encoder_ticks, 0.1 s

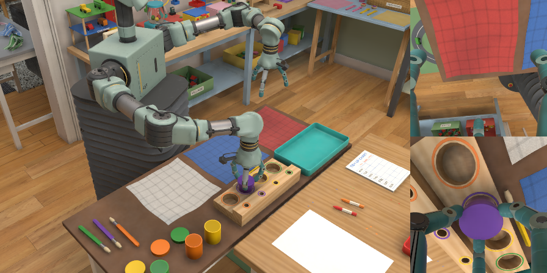R joints 91 32 -98 75 -118 100 91, 586 -225 71, 0 0 -100, -19 98 0, 52, tips 0 -31 146, 32 19 146, -29 17 146. L joints 105 42 -95 93 -117 116 -77, 518 231 204, 0 0 -100, 0 -100 0, 142, tips 0 82 147, 71 -41 147, -71 -41 147. Torso joints 261. Base. Camera 869 -1228 1009, -32 74 -59, 92 39 -1
3088,2413,932,2906,704,3191,3084,52,0,-31,146,32,19,146,-29,17,146,3243,2521,971,3108,717,3368,1172,142,0,82,147,71,-41,147,-71,-41,147,261,0,0,2048

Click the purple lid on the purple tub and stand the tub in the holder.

3087,2413,932,2907,703,3190,3084,37,0,-29,146,28,16,145,-25,15,145,3243,2521,972,3108,717,3368,1172,142,0,82,147,71,-41,147,-71,-41,147,261,0,0,2048
